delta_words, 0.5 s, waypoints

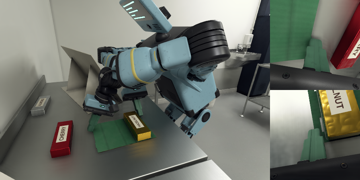R 26 354 591, 26 73 -63, -93 1 -38, 0. L -164 355 486, -40 90 -15, -84 -43 -34, 0. Base. Camera 371, 0 38 93, 100 -1 0

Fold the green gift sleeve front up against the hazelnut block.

R down 5 away 1 tipaway 1 L right 12 up 42 away 4 tipaway 0 open 1 B500500500
